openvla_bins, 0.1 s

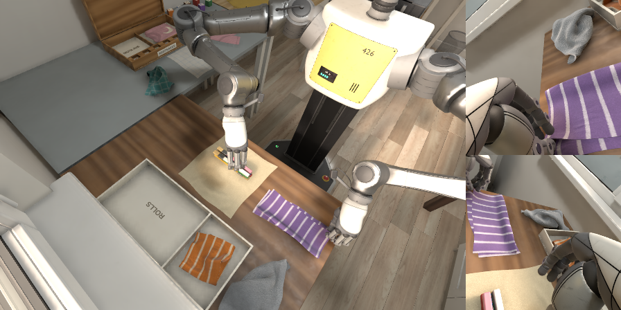R 16 4 772, -6 56 83, 9 83 -55, 59, tips 12 13 134, 25 88 135, 6 89 135, -11 89 132. L 322 249 756, -8 59 80, 32 -75 58, 5, tips 17 -42 133, 25 -63 135, 6 -63 135, -11 -64 132. Base. Camera 774, 6 -56 -83

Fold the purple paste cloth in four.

128 128 128 128 128 128 146 128 128 128 128 128 128 128 128 128 128 128 128 128 128 127 128 128 128 35 128 128 128 128 128 128 128 128 128 128 128 128 128 128 128
